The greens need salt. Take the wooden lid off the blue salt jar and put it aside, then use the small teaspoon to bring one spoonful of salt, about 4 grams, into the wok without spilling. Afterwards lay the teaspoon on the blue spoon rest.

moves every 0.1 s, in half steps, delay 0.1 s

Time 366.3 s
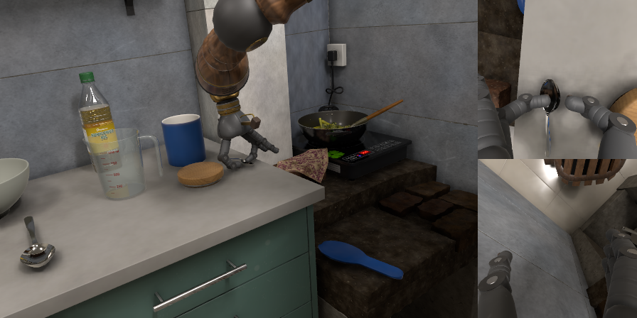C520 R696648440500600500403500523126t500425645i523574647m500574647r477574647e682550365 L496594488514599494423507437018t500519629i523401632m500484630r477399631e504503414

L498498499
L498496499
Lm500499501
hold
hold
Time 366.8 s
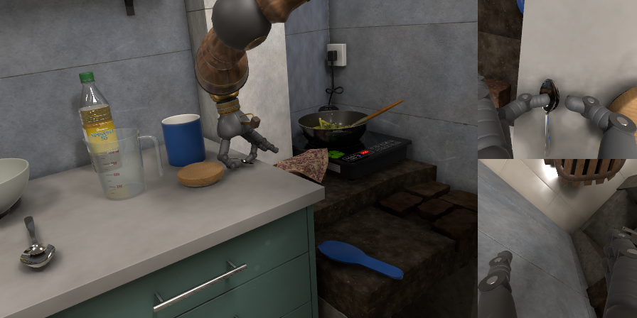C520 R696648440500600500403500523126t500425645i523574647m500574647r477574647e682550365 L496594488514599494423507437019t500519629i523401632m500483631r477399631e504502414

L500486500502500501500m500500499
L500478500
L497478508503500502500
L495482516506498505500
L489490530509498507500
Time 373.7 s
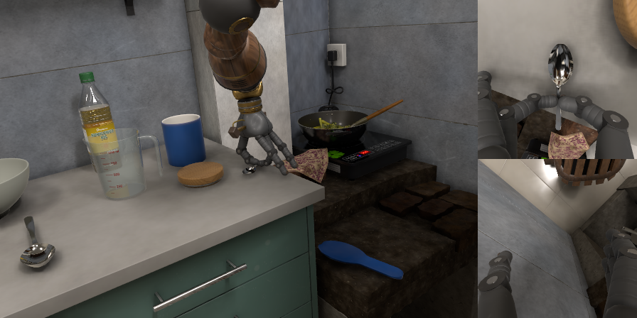C520 R696648440500600500403500523126t500425645i523574647m500574647r477574647e682550365 L506594483506600496422507562000t500510628i523409638m500493630r477408638e500495410

Lt500505500m500495500
L500500500t500509500i500497498m500490500r500497498
Li500493495m500491500r500493495
Lt500505501i500491493r500492494
Li500493494m500497501r500493494
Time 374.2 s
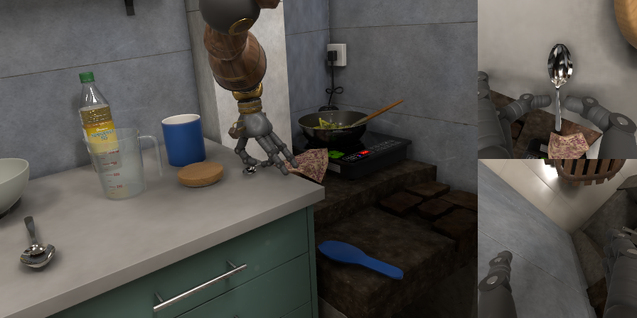C520 R696648440500600500403500523126t500425645i523574647m500574647r477574647e682550365 L506594483506600496421507562017t500519628i523404635m500484630r477404635e500496410

Li500495496r500495496
L500498500t500501500m500499500
L503490505t500501500m500499500r500498498
L508480512i500496497
L515474520
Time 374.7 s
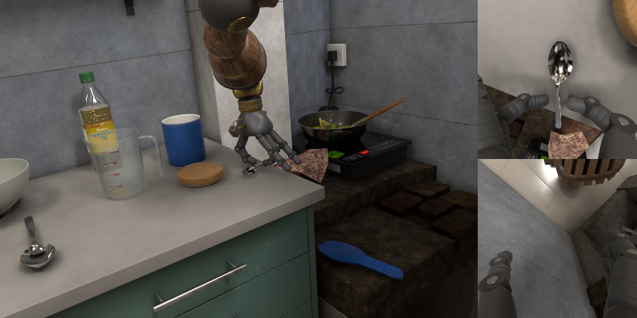C520 R696648440500600500403500523126t500425645i523574647m500574647r477574647e682550365 L507593484506600496422507562021t500520629i523400631m500482630r477398630e500495410

L517472526501498498500
L515474540506492487500i500499499
L510478546510486475500
L505482545512482472500
L506486541515480471500
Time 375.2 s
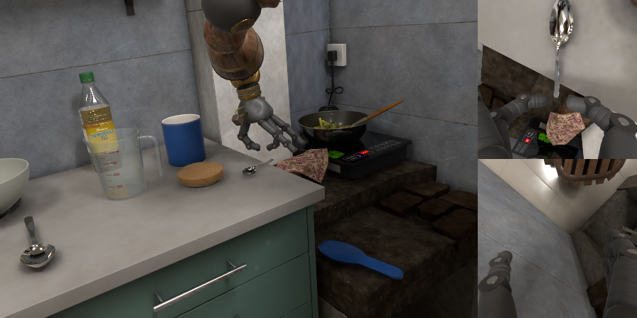C520 R696648440500600500403500523126t500425645i523574647m500574647r477574647e682550365 L511586494518598502418514556022t500521629i523397629m500481630r477398629e500495413

L507488536515480471500
L508490532517480472500
L508492529520480472500
L509494525518480474500
L509494520518480474500
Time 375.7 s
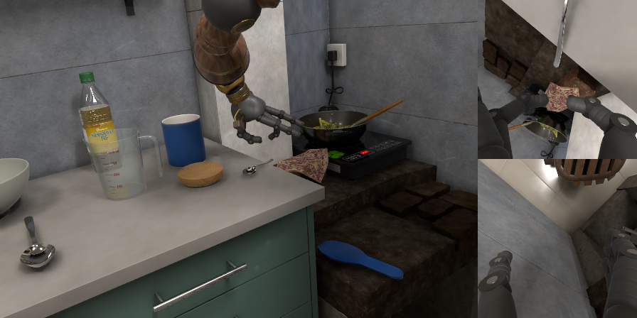C520 R696648440500600500403500523126t500425645i523574647m500574647r477574647e682550365 L513583503541588522415529543022t500521629i523397629m500481630r477398629e500495414

L511494519518480474500
L510494516520480475500
L512494514520478475500
L513494513519476476500
L514492511519476476500
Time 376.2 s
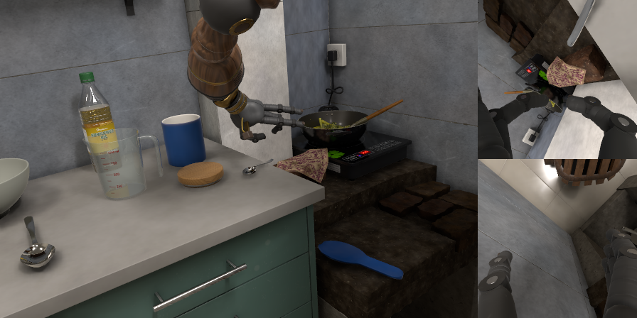C520 R696648440500600500403500523126t500425645i523574647m500574647r477574647e682550365 L516581508553573543415542534022t500521629i523397629m500481630r477398629e500496410

L515492510519476476500
L514492508519476476500
L515492507519476479500
L518492506517474478500
L518492506517474478500
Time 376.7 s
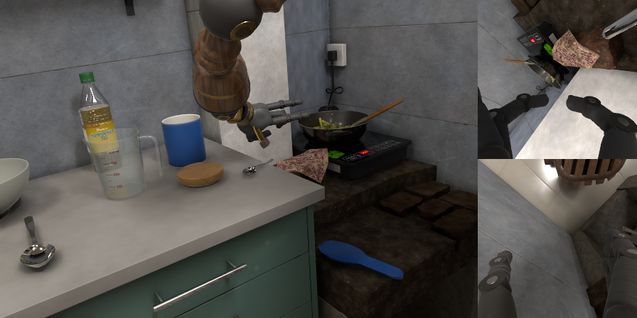C520 R696648440500600500403500523126t500425645i523574647m500574647r477574647e682550365 L521579512553550568420556522022t500521629i523397629m500481630r477398629e500498404

L519492505517474478500
L518492504516472480500
L516494502515472478500
L518494504515472478500
L518492504515472478500
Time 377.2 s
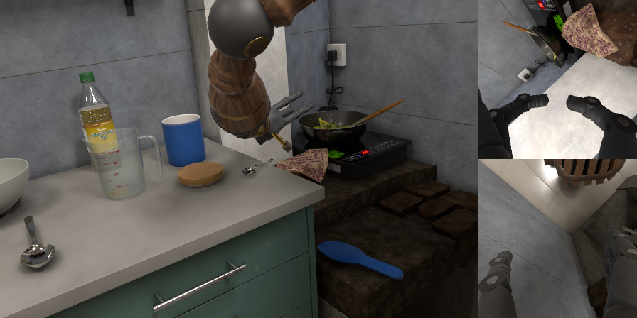C520 R696648440500600500403500523126t500425645i523574647m500574647r477574647e682550365 L525577513541529586428569511022t500521629i523397629m500481630r477398629e503504397

L519492502515472478500
L517494501515470478500
L514496498513470480500
L515498497513470480500
L512500494512470482500
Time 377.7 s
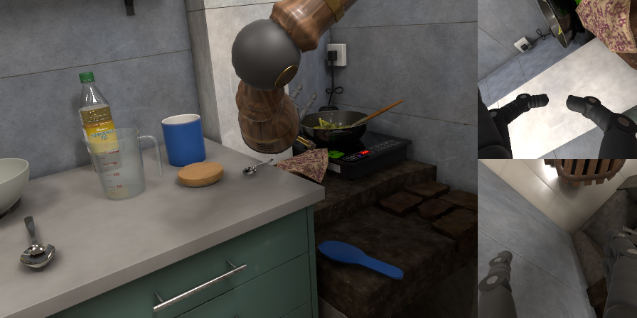C520 R696648440500600500403500523126t500425645i523574647m500574647r477574647e682550365 L529575514519511597442581502022t500521629i523397629m500481630r477398629e511516389

L511500493511470480500
L510502490509468482500
L509506489509468482500
L506508487508468483500
L504510485508466483500
